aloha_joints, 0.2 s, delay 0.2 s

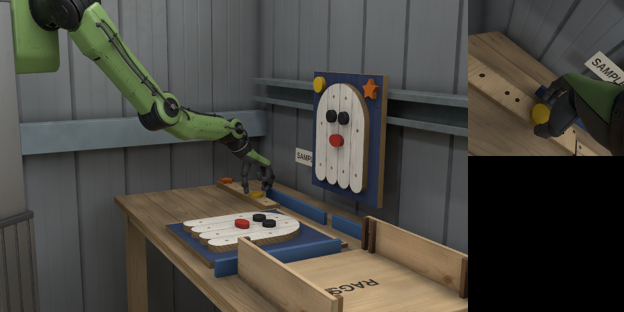R joints 28 19 49 -45 28, 608 -393 48, 0 0 -100, 84 -54 0, 52, tips 15 13 125, 24 80 126, 6 80 125, -10 40 66. Torso joints 900. Base. Camera -963 -1140 486, 87 46 -19, 47 -89 0
[0.493, 0.333, 0.856, -0.792, 0.497, 0.54, 0.015, 0.013, 0.125, 0.024, 0.080, 0.126, 0.006, 0.080, 0.125, -0.010, 0.040, 0.066, 0.900, 0.000, 0.000, 0.000]

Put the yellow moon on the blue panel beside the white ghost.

[0.506, 0.329, 0.794, -0.734, 0.485, 0.54, 0.015, 0.013, 0.125, 0.024, 0.080, 0.126, 0.006, 0.081, 0.126, -0.010, 0.040, 0.066, 0.900, 0.000, 0.000, 0.000]
